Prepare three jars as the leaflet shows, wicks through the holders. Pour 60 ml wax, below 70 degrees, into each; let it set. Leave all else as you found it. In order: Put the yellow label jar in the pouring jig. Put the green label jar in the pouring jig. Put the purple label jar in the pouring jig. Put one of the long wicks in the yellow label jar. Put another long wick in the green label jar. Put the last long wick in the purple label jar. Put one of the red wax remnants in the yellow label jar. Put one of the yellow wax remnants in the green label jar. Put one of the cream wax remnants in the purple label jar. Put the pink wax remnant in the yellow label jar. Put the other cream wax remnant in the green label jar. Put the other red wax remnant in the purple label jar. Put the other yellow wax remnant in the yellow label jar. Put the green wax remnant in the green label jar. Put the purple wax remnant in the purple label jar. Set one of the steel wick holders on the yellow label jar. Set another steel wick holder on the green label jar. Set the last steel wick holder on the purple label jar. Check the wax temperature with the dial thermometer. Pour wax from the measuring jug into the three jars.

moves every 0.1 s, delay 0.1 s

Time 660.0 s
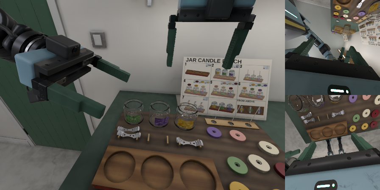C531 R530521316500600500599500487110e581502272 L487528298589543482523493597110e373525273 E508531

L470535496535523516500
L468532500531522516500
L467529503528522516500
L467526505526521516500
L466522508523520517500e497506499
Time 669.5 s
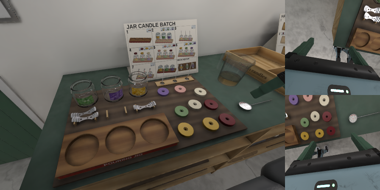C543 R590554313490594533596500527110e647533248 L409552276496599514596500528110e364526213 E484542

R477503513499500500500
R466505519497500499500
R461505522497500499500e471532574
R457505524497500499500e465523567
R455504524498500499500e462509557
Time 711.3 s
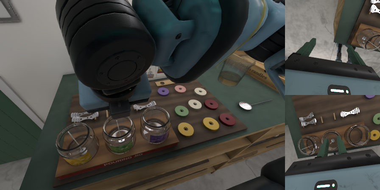C542 R491552303488590541596500528026e567508311 L412550274500600500596500528098e368524217 E484542

R528472532e537495495
R531481535500500500500
R534493538
R535504540
R534509540
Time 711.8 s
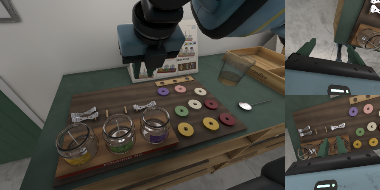C542 R506539320488591540596500528026e586508309 L412550274500600500596500528098e368524217 E484542

R534511540500500500503
R534511539e530515493
R534511539e527513492
R535511539e524513492
R535512539
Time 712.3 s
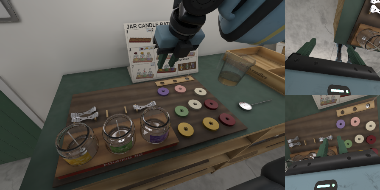C542 R524544341487591540596501528029e603517306 L412550274500600500596500528098e368524217 E484542

R534511539
R534511538
R534511538
R534511538
R534511539e506504497
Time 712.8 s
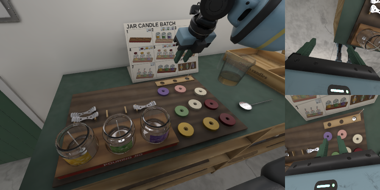C542 R543550362487591540596501529029e612524303 L412550274500600500596500528098e368523217 E484542

R534511539
R534511539
R532512536
R524512528
R516512518
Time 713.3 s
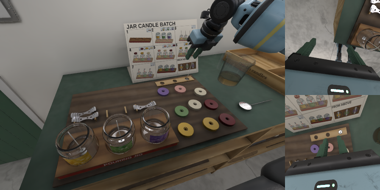C542 R560557383487591540596501529029e613528303 L412550274500600500596500528098e368524217 E484542

R507507509
hold
hold
hold
R500500500
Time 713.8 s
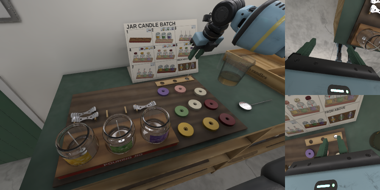C542 R565560388487591540596501529029e612530304 L412550274500600500596500528098e368524217 E484542

hold
R502504501
R504511501501500499500
R504517503
R503518505
R501517506
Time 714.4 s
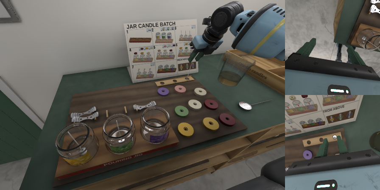C542 R566564389488591541596500528029e613531304 L412550274500600500596500528098e368524217 E484542

R499515506
R498511504
R499505502
hold
hold
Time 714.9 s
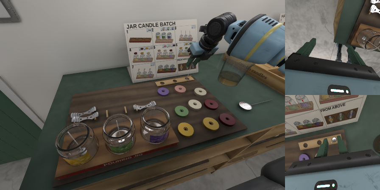C542 R566571391488591541596500528029e612534305 L412550274500600500596500528098e368524217 E484542

R500500500500500500471
hold
hold
hold
hold
hold
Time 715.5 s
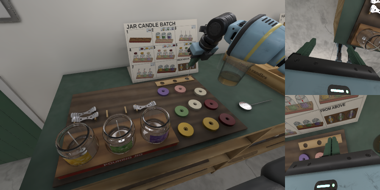C542 R566571391488591541596500529001e612534305 L412550274500600500596500528098e368524217 E484542

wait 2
R499486498e500491499
R496473493e501486498
R487470478e505487495
R478478464e510491492
R473480458
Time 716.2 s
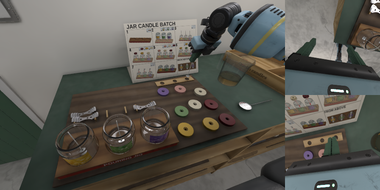C542 R563563387488591541596500528001e613530304 L412551274500600500596500528098e368524217 E484542

R472483455
R472482455
R472483455
R472483455
R472483455e495488501
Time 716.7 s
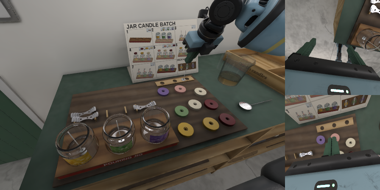C542 R549552363488590541596499528001e616526301 L412550274500600500596500528098e368524217 E484542

R471482455e493486502
R471483454e490484503
R472484454
R471485454
R471488454
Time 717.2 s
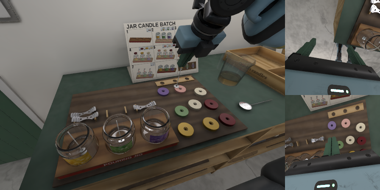C542 R535543339489590541596499528001e612518302 L412550274500600500596500528098e368524217 E484542

R471491453
R471495453e474480506
R472497455
R476499462
R483500472
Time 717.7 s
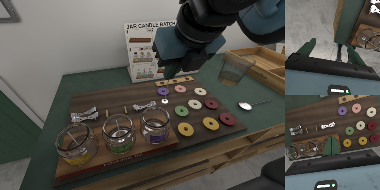C542 R520539314489590542596499528001e599509305 L412550274500600500596500528098e368524217 E484542

R491501485
R497500495499500501500
hold
hold
R499511499
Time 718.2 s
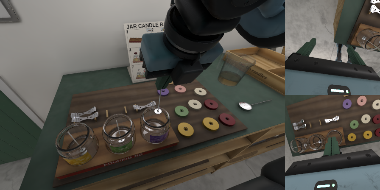C542 R515539307488591541596500528001e593506306 L412550274500600500596500528098e368524217 E484542

R498524498
R498536499
R499542500e500519507
R500543500e502518506
R500538499
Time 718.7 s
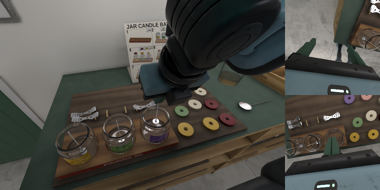C542 R514553306488591541596500528001e593512309 L412550274500600500596500528098e368524217 E484542

R500528499
R500517500500500500525
R500508500
hold
hold
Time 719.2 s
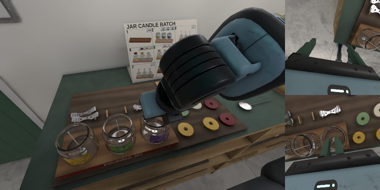C542 R514566306488591541596500528022e592519311 L412550274500600500596500528098e368524217 E484542

hold
hold
R500487500
R502473501500500500504
R512468503498503499500
R524471505496506499511
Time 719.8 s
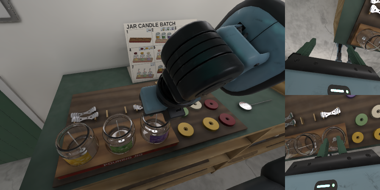C542 R515561306488591541596500528026e593516310 L412550274500600500596500528098e368524217 E484542

R538484509493510499500
R548499511492513498506e541508483
R551511512491515498500e544513480
R550517511491515499507
R548521511491514499500
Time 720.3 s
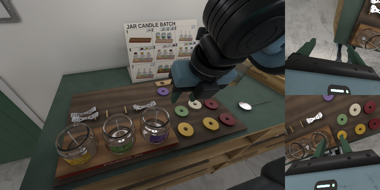C542 R535555311497595531600500509043e611518302 L412550274500600500596500528098e368524217 E484542

R547523510492513500506
R547524510492513500500
R546524510492513500507
R546523511492513501500
R546523511492513502506
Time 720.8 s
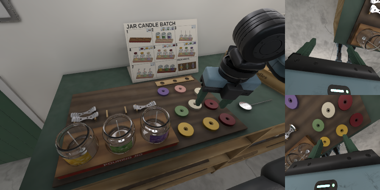C542 R560567316503599515599500484063e631529288 L412550274500600500596500528098e368524217 E484542

R546524510492513502500
R543524509493513502500
R532522507495510501500
R520518505497506501500
R509511502
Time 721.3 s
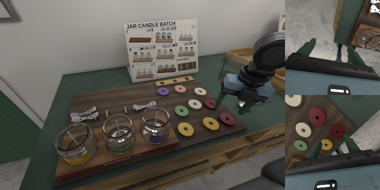C542 R582580321500600501593500462069e641536274 L412550274500600500596500528098e368524217 E484542

R502504501500501500503
R500500500
hold
hold
hold
R503510496
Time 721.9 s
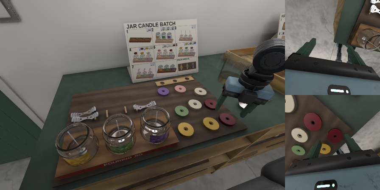C542 R585582322500600500592500460072e642537273 L412550274500600500596500528098e368524217 E484542

R506520493
R505523494
R502520497
R500512499
R500504500
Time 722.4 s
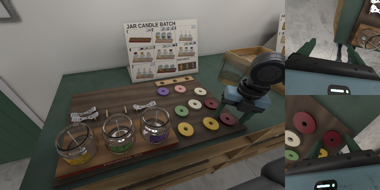C542 R586591320500600500592500460072e644538270 L412550274500600500596500528098e368524217 E484542

hold
R500500500500500500470
hold
hold
hold
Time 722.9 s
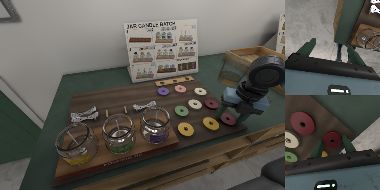C542 R586592320500600500592500460055e644539270 L412550274500600500596500528098e368523217 E484542

hold
hold
R499486500
R495472499
R480467497500499500500e492490515 Le500500499
R464469494500498500500
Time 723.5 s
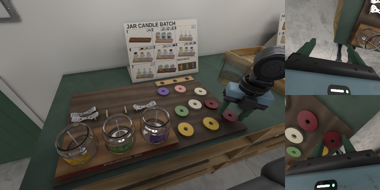C542 R584584319500600500592500460055e643538270 L412550274500600500596500528098e368524217 E484542

R455471493500497500500
R452475492500497500500
R452476492500497500500
R452476491500497500500e467482535
R451475491499497500500e465479533
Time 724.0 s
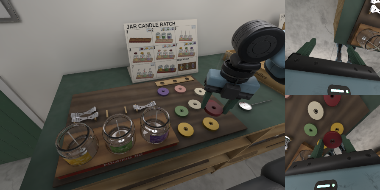C542 R560570315501600500594500465055e632531287 L412550274500600500596500528098e368524217 E484542

R452476492499497501500
R452476492500497501500
R451476492500497501500
R450479491500497500500
R450482491500497500500e454479518
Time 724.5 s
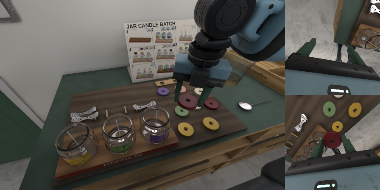C542 R534557311500600500595500470055e611521303 L412550274500600500596500528098e368524217 E484542

R448488491500497501500
R447493491500497501500
R446499491500497500500
R446502491500496500500
R447504490500496501500
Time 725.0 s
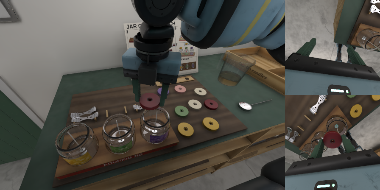C542 R506553306501600500597499476055e583513311 L412550274500600500596500528098e368524217 E484542

R447505490500497501500e448494500
R447505491501497501500
R447504491501497501500
R447504491500497501500
R449505492500497500500
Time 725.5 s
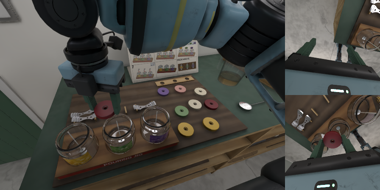C542 R478555300500600500598500482055e555511311 L412550274500600500596500528098e368524217 E484542

R458504493500497500500
R469503495
R484501498501499501500
hold
R500500500
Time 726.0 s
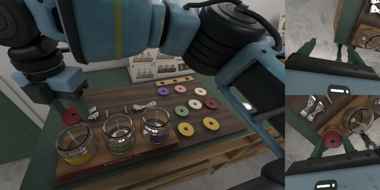C542 R461556298501600500599500485055e536513305 L412550274500600500596500528098e368524217 E484542

hold
R500500499
R498500491e498497498
R496501482e495495496
R495501478
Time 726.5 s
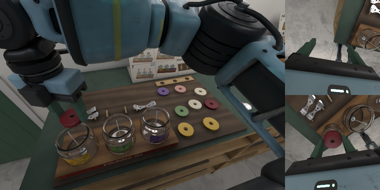C542 R460556295500600500599500485055e536512305 L412550274500600500596500528098e368524217 E484542

R496502481
R498505489
R499508497499500500500
R500510500
R500512500
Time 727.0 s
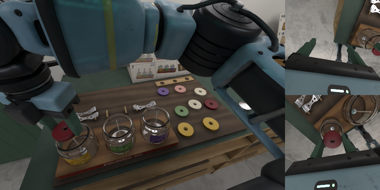C542 R459559289500600500599500485055e533512304 L412550274500600500596500528098e368524217 E484542

R500516500
R500518500
R500512500
R500504500
hold
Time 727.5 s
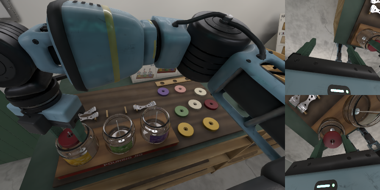C542 R459566289500600500599500485055e533516305 L412550274500600500596500528098e368524217 E484542

hold
R500500500500500500510
hold
hold
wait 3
R502487500
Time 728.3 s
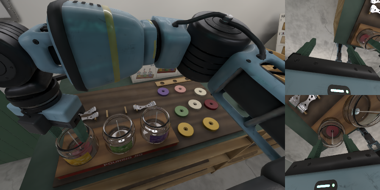C542 R459566289500600500599500485065e533516305 L412550274500600500596500528098e368524217 E484542

R506474502500501500500e506483497
R522473506500504500500
R539480510500506500503
R549485513500507500500
R551489514500508500500
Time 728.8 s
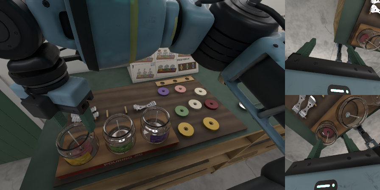C542 R468556291500600500598500480068e542510307 L412550274500600500596500528098e368524217 E484542

R551491514500508500500
R551491513500508499500e552495504
R552490513500508499500
R553490514500508499503
R552491514499507500500
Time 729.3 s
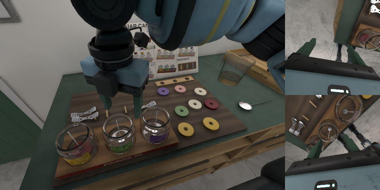C542 R495551298500600501594500466068e570508311 L412550274500600500596500528098e368524217 E484542

R551492514499508500500
R552492514500508499500
R551496513500508499500
R543513511500506499500e543513488
R535532509500505499500e537520490
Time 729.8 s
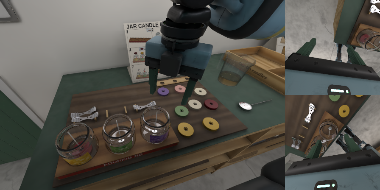C542 R523547305499600500588501453071e597512307 L412550274500600500596500528098e368524217 E484542

R527544507500504499500e529523492
R522549506500504500500
R519550505500503500500
R518549505500502500500
R513540504500502500500
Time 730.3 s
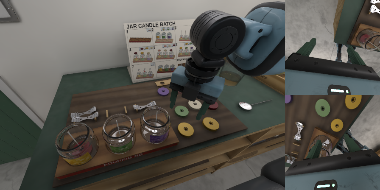C542 R537569309500600500584500446071e613525303 L412550274500600500596500528098e368524217 E484542

R508530502
R503516500
hold
hold
hold
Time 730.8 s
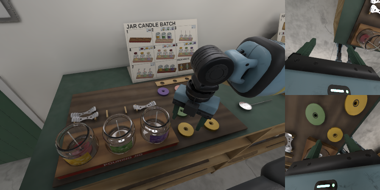C542 R541582310500600500583500445071e617532301 L412550274500600500596500528098e368524217 E484542

hold
R504510498
R508521495
R507524496e505508496
R504520498e502506498
R501512499e502503499
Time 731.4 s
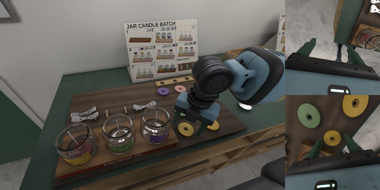C542 R543589309500600500583500445071e619534299 L412550274500600500596500528098e368524217 E484542

hold
hold
R500500500500500499471
hold
hold
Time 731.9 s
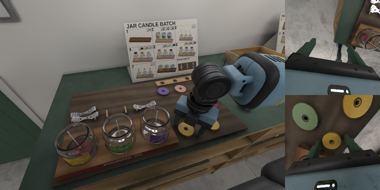C542 R544592308500600500583500445068e620535299 L412550274500600500596500528098e368523217 E484542

hold
hold
hold
R499487500
R498473500
R490462500500498501500
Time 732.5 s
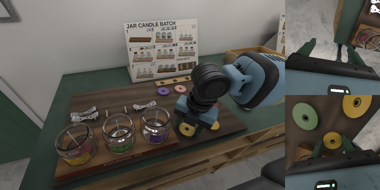C542 R544590308501600500583499445053e619534299 L412550274500600500596500528098e368523217 E484542

R482457499500496500500
R477455499500495500500
R474456499500494500500e474474512
R471458499499493500500
R467461499500493500500
